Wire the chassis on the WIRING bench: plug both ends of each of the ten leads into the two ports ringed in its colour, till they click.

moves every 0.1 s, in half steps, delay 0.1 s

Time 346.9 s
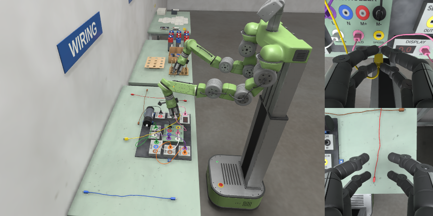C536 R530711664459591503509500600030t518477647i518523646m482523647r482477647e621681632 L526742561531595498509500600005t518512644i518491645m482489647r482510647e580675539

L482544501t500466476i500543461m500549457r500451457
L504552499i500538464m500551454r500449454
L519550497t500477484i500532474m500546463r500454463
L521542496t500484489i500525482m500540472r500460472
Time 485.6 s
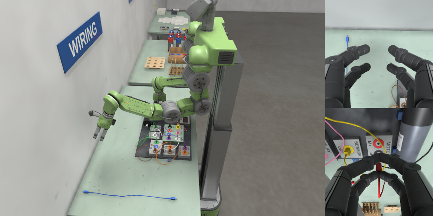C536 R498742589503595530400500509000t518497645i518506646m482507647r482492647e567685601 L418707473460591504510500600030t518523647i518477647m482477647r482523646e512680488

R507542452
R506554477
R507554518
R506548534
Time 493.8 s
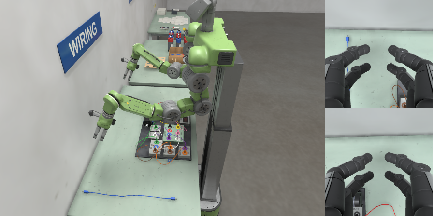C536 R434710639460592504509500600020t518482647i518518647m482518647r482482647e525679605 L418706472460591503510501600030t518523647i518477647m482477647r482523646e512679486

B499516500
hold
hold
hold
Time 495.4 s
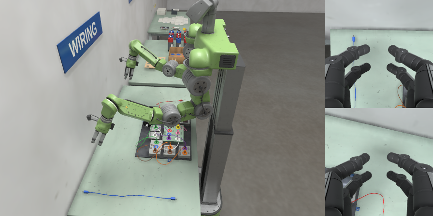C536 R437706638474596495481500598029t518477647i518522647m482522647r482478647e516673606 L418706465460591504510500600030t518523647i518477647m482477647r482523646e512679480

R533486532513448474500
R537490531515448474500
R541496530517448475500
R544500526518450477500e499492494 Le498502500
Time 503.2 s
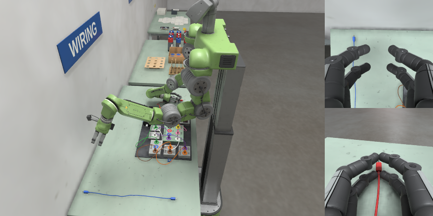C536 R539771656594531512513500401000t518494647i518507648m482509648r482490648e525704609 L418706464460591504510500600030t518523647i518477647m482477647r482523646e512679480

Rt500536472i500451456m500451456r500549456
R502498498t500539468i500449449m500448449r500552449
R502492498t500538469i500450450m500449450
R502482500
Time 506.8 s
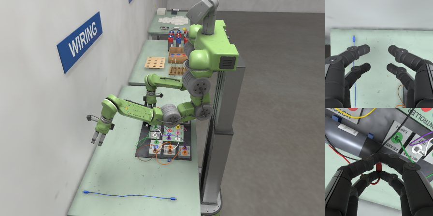C536 R480741569492600498539501408000t518497645i518505646m482507647r482492647e561691588 L418707464460591504510500600030t518523647i518477647m482477647r482523646e512679479

R517506450496548522500m500449450
R514506456496544520500
R510504467497532516500
R506500479498518510500
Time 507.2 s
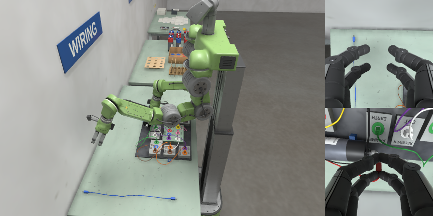C536 R483742558475597500504501400000t518497645i518505646m482507647r482492647e567691594 L418706465460591504510500600030t518523647i518477647m482477647r482523646e512679480

R504498489499508504500
hold
hold
hold
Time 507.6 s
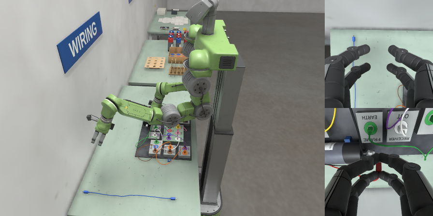C536 R483743555469595503490500400000t518497645i518505646m482507647r482492647e567691595 L418706465460591504510500600030t518523647i518477647m482477647r482523646e512679480

B496500500
B485500500
B469500500
B455500501
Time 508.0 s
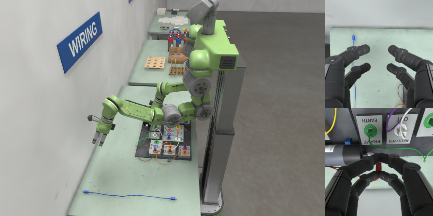C536 R486744555470595502490499400000t518497645i518505646m482507647r482492647e569691595 L420707464460592504510500600030t518523647i518477647m482477647r482523646e514679479

B447499501
B445499501
Rm500453452r500554446 B449500500
Rm500459459 B460500500
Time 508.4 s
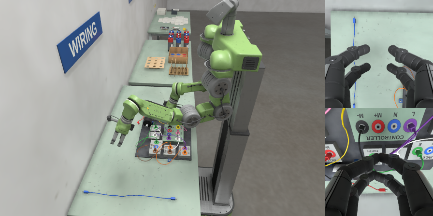C536 R511742552469595502491499400000t518497645i518505646m482498642r482490648e590691594 L446705462459591503509500600030t518523647i518477647m482477647r482523646e536679478

B476500500
Rt500536470i500451451m500460459r500552448
Rt500531476i500456461m500466468r500547458
Rt500525482i500462470m500472477r500541468
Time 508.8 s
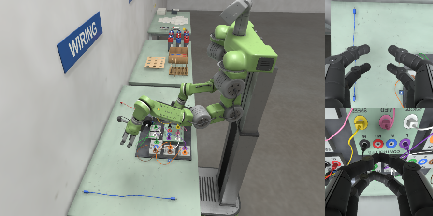C536 R519742551469595503491500400000t518497645i518505646m482498642r482491648e601692592 L454706461459591504509500600030t518523647i518477647m482477647r482523646e547679476

Rt500519487i500469478m500479484r500533476
Rt500513491i500478486m500487490r500524484
Rt500506495i500488493m500496496r500515491
Rt500499499i500498499m500506502r500504497
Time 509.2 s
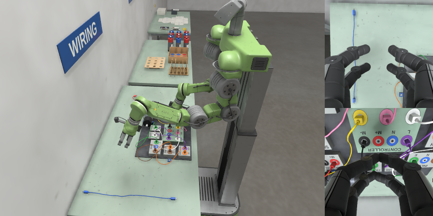C536 R518743552470595502491500400000t518495645i518505646m482499641r482491647e601691592 L452707461460591504509500600030t518523647i518477647m482477647r482523646e547679476

Ri500499500m500506503r500503499
Rm500505503r500502499
Rt500494501i500504502m500509503r500497501
Rt500495501m500506502r500499501 B501499500
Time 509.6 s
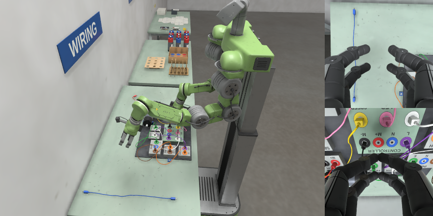C536 R518743551470595502491500400000t518492645i518506646m482506644r482492646e601691592 L453707461460591504509500600030t518523647i518477647m482477647r482523646e547679476

Rt500497501i500502501m500503501r500500501 B504493500
Rt500499501i500499500m500501501r500502501 B509483500
Rt500500501m500500501r500503500 B516472500
Rt500501500i500498499m500499500 B522462500
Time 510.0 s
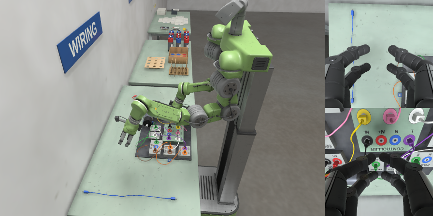C536 R517742555469595503491500400004t518488646i518508647m482511646r482491648e600691596 L451707464459591504509500600030t518523647i518477647m482477647r482523646e545679480

Rt500503500i500500499m500497500r500503499 B527454500
Rt500503500m500497500 B530449500
Rt500503500i500501500m500497500 B532445500
Rt500504500m500496500 B532444501
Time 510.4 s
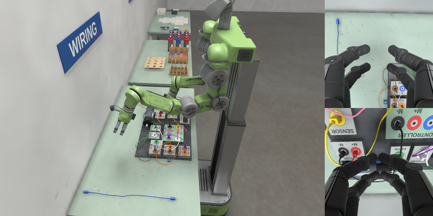C536 R506743578470595502491500400001t518491646i518507646m482509646r482494647e591691615 L441706487460591503510500600030t518523647i518477647m482477647r482523646e536679499

Rt500504500i500501500m500496500r500501500 B532445501
Rt500501499i500496498m500497498r500505498 B531447500
Rt500518490i500472484m500473484r500529483 B528452500
Rt500531478i500455465m500456465r500545462 B524459500
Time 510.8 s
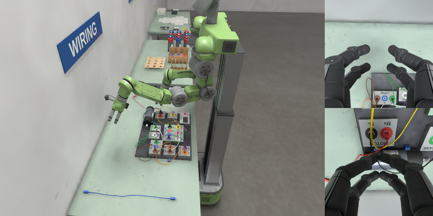C536 R495743602470595502491500400000t518494646i518507646m482507646r482495647e579691640 L429706511460591503509500600030t518523647i518477647m482477647r482523646e525679524

Rt500531477i500457464m500456463r500545461 B519467500
Rt500525482i500464473m500464472r500537470 B513477500
Rt500518488i500472482m500472481r500530479 B507488500
Rt500511493i500481489m500481488r500521487
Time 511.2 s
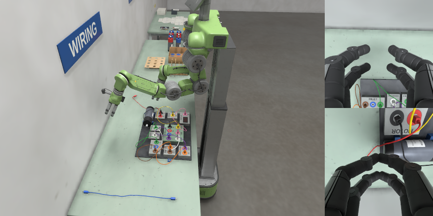C536 R488743616470595502491499400000t518495645i518504645m482505645r482496646e572691656 L423706526460591503509501600030t518523647i518477647m482477647r482523646e518679539

Rt500505497i500491495m500490494r500512493
Rt500498500i500501500m500500499r500501498
Rm500500499
Ri500501500r500501499
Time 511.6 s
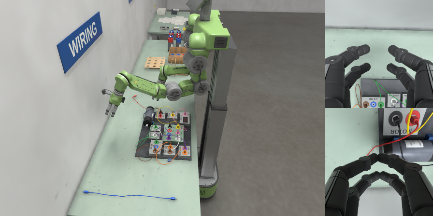C536 R489743614469595503492500400000t518492645i518505645m482508645r482495646e571691656 L424706524459591504509500600030t518523647i518477647m482477647r482523646e517679540

hold
Rt500515491i500479487m500478487r500522486
Rt500528479i500462468m500461468r500539466
Rt500531475i500459461m500458461r500542458
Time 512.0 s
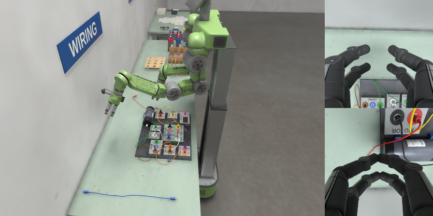C536 R488743616470595502491500400000t518494644i518504644m482507644r482496644e571691656 L423707525460591503509500600030t518523647i518477647m482477647r482523646e517679540

Rt500524482i500466471m500465471r500535469
Rt500518488i500473481m500473481r500528479
Rt500511493i500481488m500481488r500520487
Rt500505497i500490495m500490494r500511493
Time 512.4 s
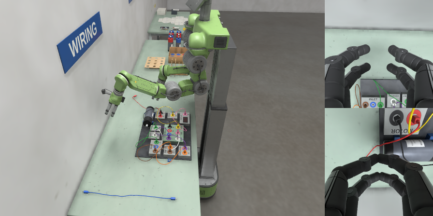C536 R488743615470595502491500400000t518494642i518504643m482506642r482496643e571691656 L423707525460591504509500600030t518523647i518477647m482477647r482523646e517679540

R502498502500502500500t500501499i500496498m500495498r500506497
R495492507500514500500t500496500i500503500m500501500r500499499
R488488512500528500500t500487502i500515504m500513503r500486503e484512487 Le500498500
R478486520500544500500t500480503i500524505m500521504r500476504
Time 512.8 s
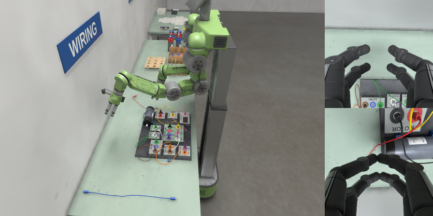C536 R487742616470595504485500401000t518490643i518505643m482508643r482494643e571691656 L423706525460591503509500600030t518523647i518477647m482477647r482523646e517679540

R470488529500552500500m500519503r500479503
R466492532500556500500t500492501i500511501m500510501r500488501
R463498536502558500500t500500501i500503499m500502500r500497500
R461504537502558500500i500499499r500501500
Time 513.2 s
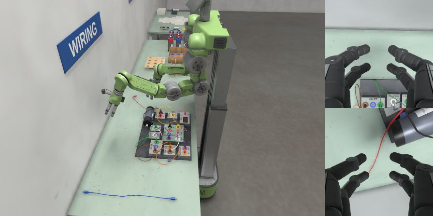C536 R481740623474595515448500414039t518472646i518527648m482527646r482473647e564692651 L423707525460591504509500600030t518523647i518477647m482477647r482523646e517679540

R460506539500556500500t500503501m500498501r500502500
R460508541494556497500t500502500i500498500m500498500r500502500
R457510543489554494500t500502500m500498500r500502500
R457510545485554493500i500498500m500498500
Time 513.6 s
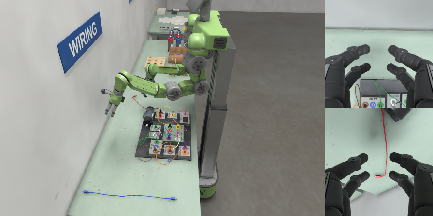C536 R472742632485596522418500443034t518475647i518525647m482525647r482475647e554691646 L423707525459591504509500600030t518523647i518477647m482477647r482523646e517679540

R457510547483554493500t500501500
R457512547481552494500t500501500i500499500r500501500
R456514549478552496500i500499500m500499500r500501500
R458516551476552498500r500501500
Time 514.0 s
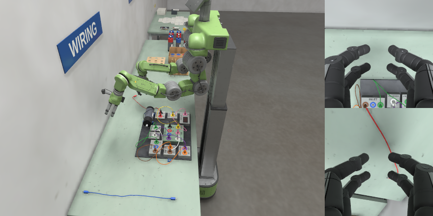C536 R462745641498599512402500480031t518476647i518524647m482524647r482476647e542688644 L423707525460591504509500600030t518523647i518477647m482477647r482523646e517679540

R460516552476550500500t500501500i500499500m500499500r500501500
R462518550477550504500r500501500
R460518550477550506500
R462520552476550508500
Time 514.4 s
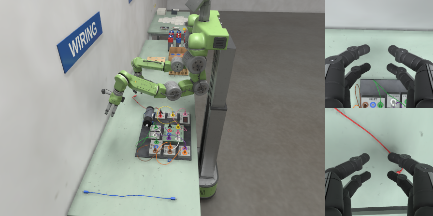C536 R453749651499600494402500518029t518477646i518523647m482523647r482477647e532687648 L423707525460591504509500600030t518523647i518477647m482477647r482523646e517679540

R464520552476550510500
R466522551477550512500
R468522551479550514500
R471524549481550517500
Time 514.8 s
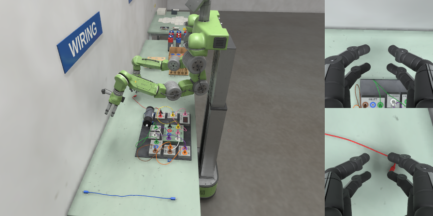C536 R444754662488597479415501553029t518478646i518523647m482523647r482477647e527688654 L423707525460591504509500600030t518523647i518477647m482477647r482523646e517679540

R473524546482550519500
R479518535487538516500
R490512521494524511500
R497504508
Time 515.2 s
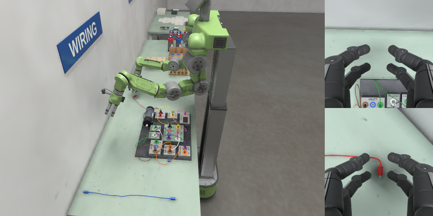C536 R439758671470592474436501577029t518478646i518523647m482523647r482477647e528691658 L423706525460591504509500600030t518523647i518477647m482477647r482523646e517679540

hold
R502498498500500500500
hold
R502502500t500502500i500497500m500498500r500502500
